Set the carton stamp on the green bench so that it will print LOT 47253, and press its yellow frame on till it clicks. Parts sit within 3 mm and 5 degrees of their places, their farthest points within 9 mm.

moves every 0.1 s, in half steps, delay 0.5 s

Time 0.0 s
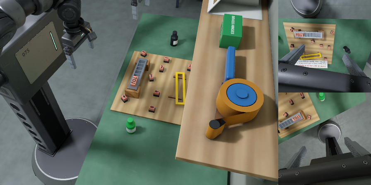C552 R441678430500600500456500410110e408597375 L498682507500600500545500590110e455603554

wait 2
L499500504
L500500512498498500500
L501502520496498499500
L501504531494496497500e483512532
L503506537492496497500e478516539
L500510542490496497500e475522545
L499514546490496498500e476530553
L496520552488498498500e473536557
L496526552486498498500e472544563
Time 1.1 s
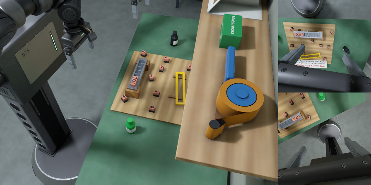C552 R441678430500600500455500410110e408597375 L498682509500600499544501590110e454604557

L494534552484498498500e472554565
L491542547484500500500e476562565
L488550541482504499500e478572563
L487560530480506501500e482580562
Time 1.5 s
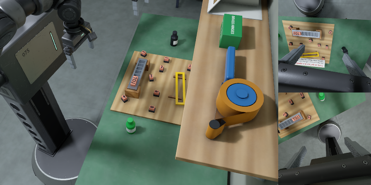C552 R441678430500600500455500410110e408597375 L498684517502600493541506591110e450608565

L487568518480508501500e490588555
L487574504480512501500e501596549
L486576488480518501500e508600542
L486578472478524501500e520604531
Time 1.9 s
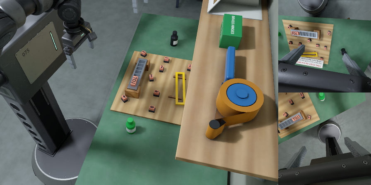C552 R441678430500600500455500410110e408597375 L497690527503598482541515590110e444618578

L485578455478528499500e530606519
L487576439480532497500e541606510
L487570427482536497500e553598498
L486562419484540496500e563588483
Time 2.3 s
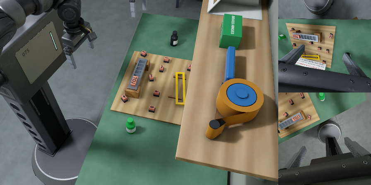C552 R441678430500600500455500410110e408597375 L494703531501595468546528585110e442635590

L483556410485544494500e569578472
L482548406487548490500e573568460
L482540408492550489500e578554453
Re504500499 L481530410494552485500e584536442
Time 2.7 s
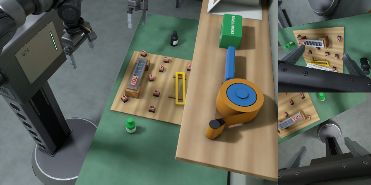C552 R441678430500600500455500410110e408597375 L492718523495589455560539570110e447656594

L482524416498552484500e585518436
L483520425501554482500e581502431
L486514435503552480500e573488430
L488510448506550477500e567474431
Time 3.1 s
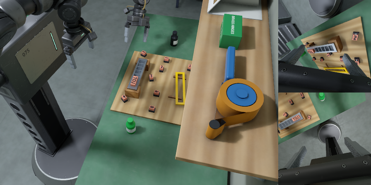C552 R442678430500600500455500410110e408597375 L489730507484585449579542545110e460672590

Re496498499 L492506460510548477500e559462430
L497504469512546475500e553454429
L503502480514544476500e544448434
L508496489516540476500e537440441
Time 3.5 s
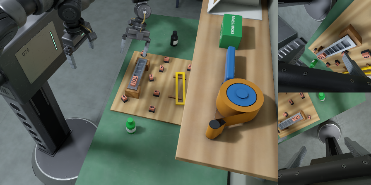C552 R442678430500600500455500410110e408597374 L485735490476586455593534513110e476677577

L512496498515536478500e527438443
L516494502515532478500e520440448
L517492509517530480500e515440454
L519490511517526482500e511442457
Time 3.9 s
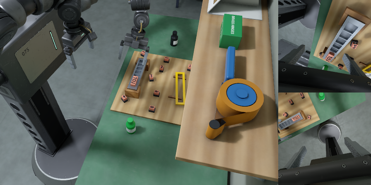C552 R441678430500600500456500410110e408597375 L484737482476592468597519482110e489670564

L520488513515522484500e504446462
L518488513513518484500e501452470
L516490513512514486500e500460474
L515490510510512489500e499468478
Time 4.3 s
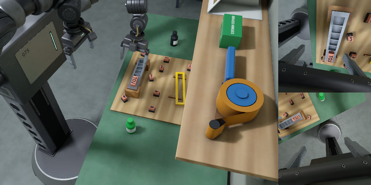C552 R441678430500600500455500410110e408597375 L486736480485597482591507459110e494659553

L511492508507508493500e498476486
L507494505505504497500e498482490
L501498504502502498500e499492496
hold
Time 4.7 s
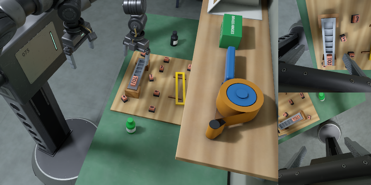C552 R441678430500600500455500410110e408597375 L490734483494600494584502446110e495648545

L500500500
hold
hold
R496500485500502500500 L494502487
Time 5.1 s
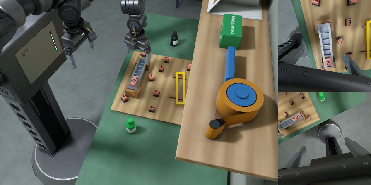C552 R441678430500600500455500410110e408597375 L492733484500600500581500441110e495643542

R495500467500506500500 L486506472500502500500
R493500442500518500500 L476512448500508500500
R490500422500530500500 L469518426500514500460
R488500403500540500500 L462524407500520500460
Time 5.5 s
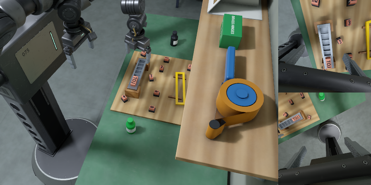C552 R441678430500600500455500410110e408597375 L492733485500600500580500441110e495643542

R486500393500546500500 L457526396500522500460e522502370
R485500386500550500500 L453528394500524500460
R483500384500550500500 L451532394500524500460
R485498386500548500500 L458542405500524500500
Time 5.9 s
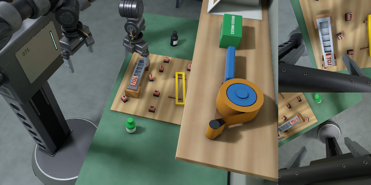C552 R441678423500600500449500414110e406597370 L489734478500600500579500438110e497642536

R485498386498550500500e440512432 L464554420500522500500
R487500389498550500500e429500449 L478560448498516500500
R486500391498550500500e430500455 L486558472498512500500
R486498391500550500500e433500461 L495546491
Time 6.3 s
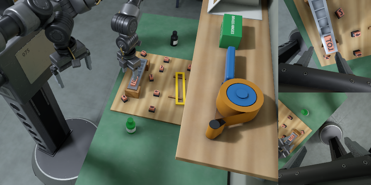C552 R438678402500600500425500434110e399599353 L481740458500600500568500427055e502643512

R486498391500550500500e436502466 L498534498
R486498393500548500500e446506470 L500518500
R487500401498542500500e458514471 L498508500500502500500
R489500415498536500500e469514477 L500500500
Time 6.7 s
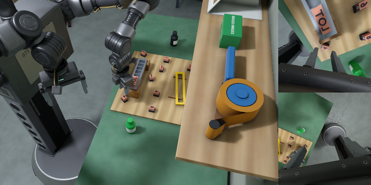C552 R435678380500600500407500463110e388602339 L475750444500600501558500419037e502651491

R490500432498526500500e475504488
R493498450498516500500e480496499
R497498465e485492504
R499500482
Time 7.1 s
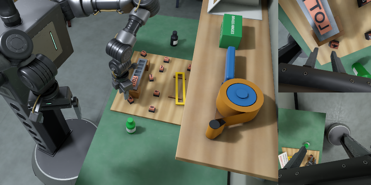C552 R432678359500600501400500495110e375603332 L474756444500600500556500417037e503657488

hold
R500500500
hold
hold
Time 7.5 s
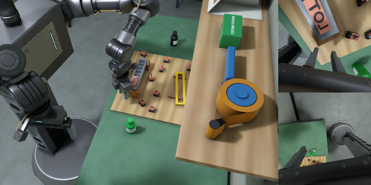C552 R431678346500600500401500511110e369604328 L474756443500600500556500417037e503657488

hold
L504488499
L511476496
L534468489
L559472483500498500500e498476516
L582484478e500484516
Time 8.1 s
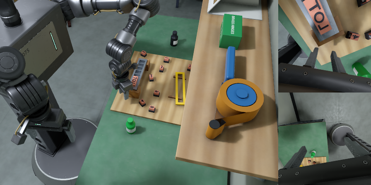C552 R430678344500600500401500511110e368604329 L474756444500600500556500417037e503657488

L589498475e501496508
L576512477500498500500
L555524482
L532528491
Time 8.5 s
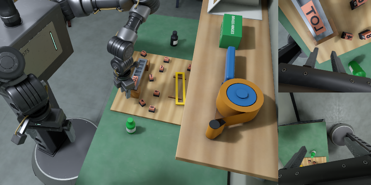C552 R430678344500600500401500511110e368604329 L478752442500600500556500417037e503654489

L513526496
hold
hold
L500500500
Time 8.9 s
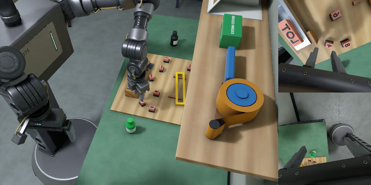C552 R431678344500600500401500511110e368604329 L494752438500600500557500418037e503653491

hold
hold
L500510502
L498520502
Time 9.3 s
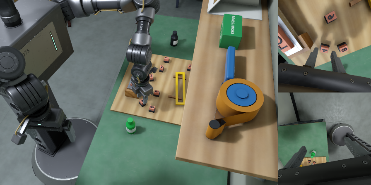C552 R430678344500600500401500511110e368604329 L497756437500600500557500418037e503657489

L498526502
L500524500
L500518500
L500512500500500500463
L500506500
hold
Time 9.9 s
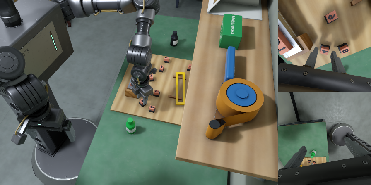C552 R430678344500600500401500511110e368604329 L497758437500600500557500418037e504658489

hold
L500498500
L500484500
L500466500498498500500
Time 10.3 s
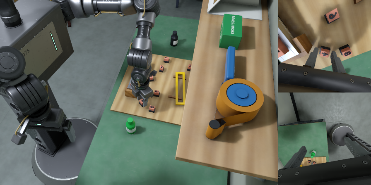C552 R430678344500600500401500511110e368604329 L497762437500600500557500418031e504661489

L497440504498488500500
L496422514500476500500e494444525
L492414539502464500500e495438548
L488422567502456500500e497446574
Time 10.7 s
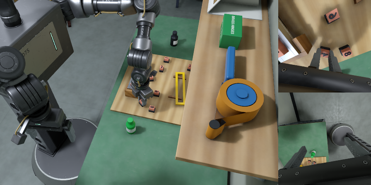C552 R430678344500600500401500511110e368604329 L497762437500600500557500418022e504661489

L484444595500450502500e499466601
L481464610500448502500e497478611
L481486612500452502500e494490608
L480498606502454500500e493502600
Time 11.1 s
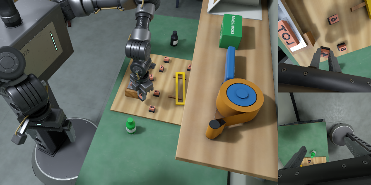C552 R431678344500600500401500511110e368604329 L496750438500600500565499424022e503654492

L483518582502462500500e496518578
L487534557502470500500e501528549
L494540529502484500500
L498532512500492500500
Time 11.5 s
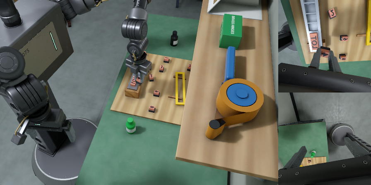C552 R430678344500600500401500511110e368604329 L493739456500600499586500450022e503646509

L500518502
hold
hold
hold
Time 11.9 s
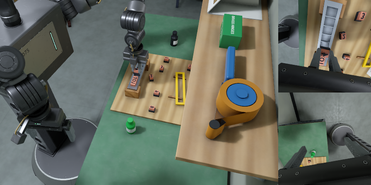C552 R430678345500600500401500511110e368604329 L490743471500600500596500472022e502649525

hold
L502502500
hold
L502506500
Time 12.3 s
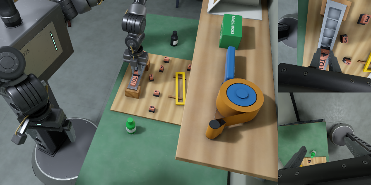C552 R431678344500600500401500511110e368604329 L490747472500600500597500474022e502652526

L500508500
L500512500
L500512500
L500512500
L500512500
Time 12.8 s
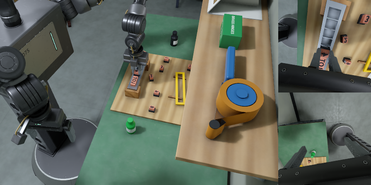C552 R431678344500600500401500511110e368604329 L490747472500600500596500474022e502652526

L500510500
L500508500
L498506500500502500515
hold
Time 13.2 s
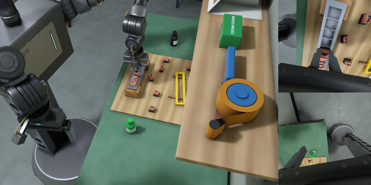C552 R430678344500600500401500511110e368604329 L490749472500600500596500474022e503654526

hold
hold
hold
hold
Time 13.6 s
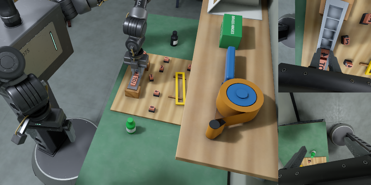C552 R430678344500600500401500511110e368604329 L490751472500600500596500474022e503655525

L502484500
L510468502500502500500
L531462509500518500500
L556468519500536500500
L579484526500552500500e489488533
L593500530500562500500
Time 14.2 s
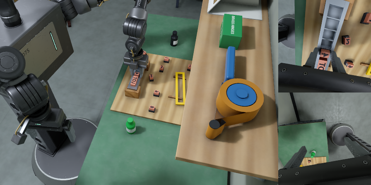C552 R430678344500600500401500511110e368604329 L490751472500600500596500473037e503656525

L598510531500568500500
L598512531500570500500
L596512531500568498500
L596514531500570498500e504504488
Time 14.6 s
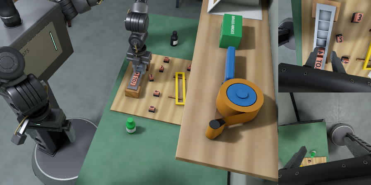C552 R430678344500600500401500511110e368604329 L496745474500600500593500462037e502652529

L596514531500570498500
L601514529500570498500e510516477
L599514529500570498500e510520477
L597514529500568498500e513528470
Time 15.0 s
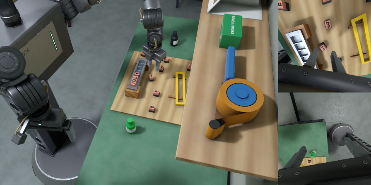C552 R431678344500600500401500511110e368604329 L514746480499600500568500427037e501652534

L595514529500568498500e515528458
L587514527500562500500e513528451
L573516523500552500500e511528451
L560518517500542498500e511538455
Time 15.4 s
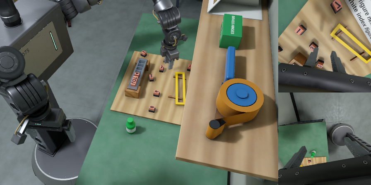C552 R430678344501600500401501511110e368604329 L533749486499600500528500404037e502654531

L543520511500526498500
L525522508500512498500
L512514504
hold
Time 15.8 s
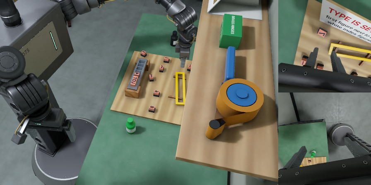C552 R431678344500600500401500511110e368604329 L551751491499600500484500401037e504659524

hold
hold
L500500500
L500502500
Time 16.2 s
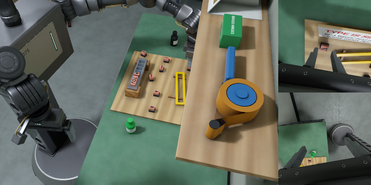C552 R431678344500600500401500511110e368604329 L561755494500600500465500406037e506665516

L500510500500502500500
L498518500
L498526500
L498526500
L500520500
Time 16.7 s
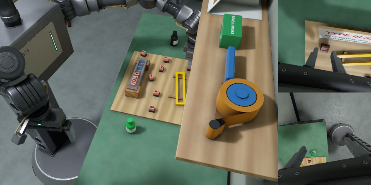C552 R430678344500600500401500511110e368604329 L561756494500600500465500406037e506666516

L500512498500500500463
hold
hold
hold
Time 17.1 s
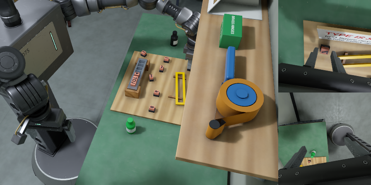C552 R430678344500600500401500511110e368604329 L561759494500600500464500407037e506668515

L500498500
L496486499
L488472498500496500500
L467462493500482500500
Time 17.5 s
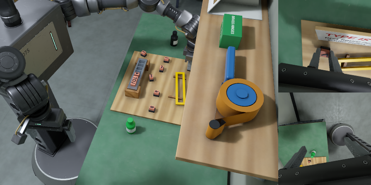C552 R431678344500600500401500511110e368604329 L561762494500600500464500407023e506670515

L443460489500466500500
L422464482500448500500
L412472481500438500500
L406478478500432502500e486484554
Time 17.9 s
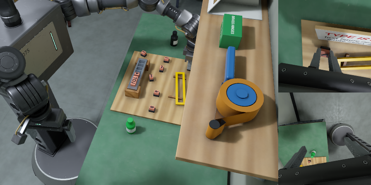C552 R431678344500600500401500511110e368604329 L561761494500600500464500407022e506669515

L406480480500432502500e485476546
L404480477500430502500e487472534
L402480479500430502500e488474526
L402480479500430502500e489470517
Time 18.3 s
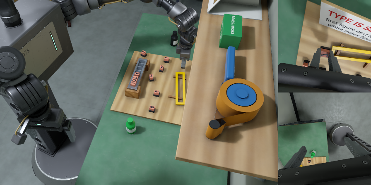C552 R430678344500600500401500511110e368604329 L549753491501600500489500401022e505664526

L402482479500430502500e492476511
L404482477500430502500e495482505
L404482477500430502500e498488502
L408484478500434502500e498474488
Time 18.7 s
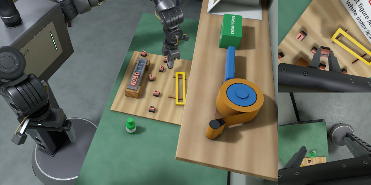C552 R431678344500600500401500511110e368604329 L531749487501600500535500406022e502660535

L412486481500438502500e499470480
L423494484500448502500
L435504486500458502500
L459514490502474502500
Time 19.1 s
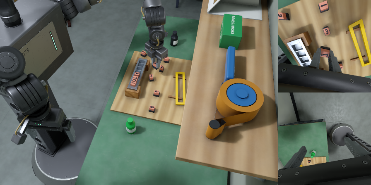C552 R430678344500600500401500511110e368604329 L512746483501600500573499432022e500655538

L477520494502488502500
L490516497500496502500
L496508499
hold
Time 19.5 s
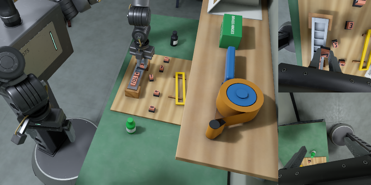C552 R430678344500600500401500511110e369604329 L496743479501600500594499465022e500651536

hold
L500500500
L500502500
L500506500
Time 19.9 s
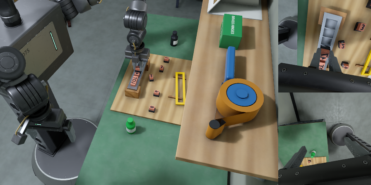C552 R431678344500600500401500511110e368604329 L492747478500600500596500473022e501653532

L500510500
L500512500
L500512500
L500512500
L500512500
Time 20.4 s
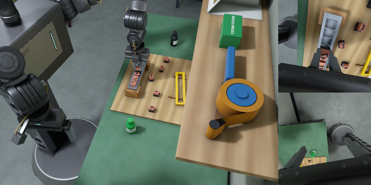C552 R430678344500600500401500511110e368604329 L492747478500600500596500473022e501653533

L500510500
L500508500
L500506500500500500515
hold
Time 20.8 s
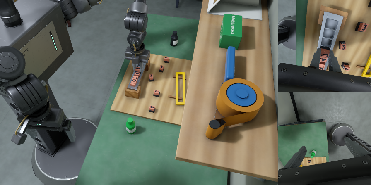C552 R430678344500600500401500511110e368604329 L492749478500600500596500473022e502654532

hold
hold
hold
hold
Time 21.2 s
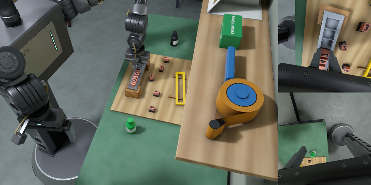C552 R430678344500600500401500511110e368604329 L492751478500600500596500473022e502656532

L500486500
L504474501500504498500
L514464500500518498500
L525464498500534500500
L535474497500552500500e493478505
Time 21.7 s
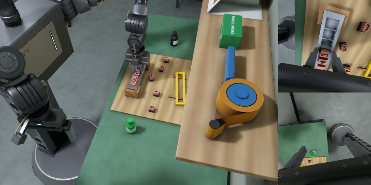C552 R430678344500600500401500511110e368604329 L492751478500600500596500473037e502656532

L541488496500564500500e496484499
L543500498500570500500
L543508496500572500500
L539516498500572500500
